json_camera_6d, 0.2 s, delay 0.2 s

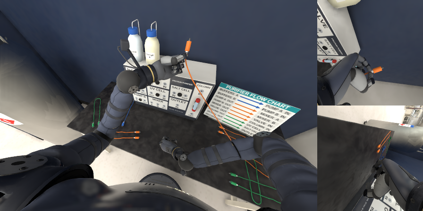R 68 225 700, 20 -31 93, -97 9 24, 21, tips 16 22 107, 17 72 107, 6 44 74, -10 40 66, -22 39 60. L 104 -172 355, 92 -23 -32, -21 40 -89, 0, tips 18 -37 106, 19 -53 108, 6 -45 65, -10 -42 57, -22 -41 52. Base. Head 11 52. Camera 763, 0 -62 -78
{"right": {"position": [0.068, 0.225, 0.700], "rotation": [0.156, 0.948, 0.277, -0.966, 0.089, 0.241], "gripper": 0.021, "thumb": [0.016, 0.022, 0.107], "index": [0.017, 0.072, 0.107], "middle": [0.006, 0.044, 0.074], "ring": [-0.010, 0.040, 0.066], "little": [-0.022, 0.039, 0.060]}, "left": {"position": [0.104, -0.172, 0.355], "rotation": [-0.334, -0.886, -0.321, -0.206, 0.401, -0.892], "gripper": 0.000, "thumb": [0.018, -0.037, 0.106], "index": [0.019, -0.053, 0.108], "middle": [0.006, -0.045, 0.065], "ring": [-0.010, -0.042, 0.057], "little": [-0.022, -0.041, 0.052]}, "base": [0.000, 0.000, 0.000], "head": [0.191, 0.900]}

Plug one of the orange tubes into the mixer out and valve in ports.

{"right": {"position": [0.067, 0.224, 0.700], "rotation": [0.157, 0.948, 0.277, -0.966, 0.089, 0.242], "gripper": 0.021, "thumb": [0.016, 0.022, 0.106], "index": [0.017, 0.072, 0.107], "middle": [0.006, 0.044, 0.073], "ring": [-0.010, 0.040, 0.066], "little": [-0.021, 0.039, 0.059]}, "left": {"position": [0.029, -0.187, 0.359], "rotation": [-0.385, -0.870, -0.307, -0.330, 0.441, -0.835], "gripper": 0.000, "thumb": [0.018, -0.045, 0.103], "index": [0.020, -0.046, 0.104], "middle": [0.006, -0.045, 0.063], "ring": [-0.010, -0.043, 0.056], "little": [-0.021, -0.042, 0.051]}, "base": [0.000, 0.000, 0.000], "head": [0.191, 0.900]}
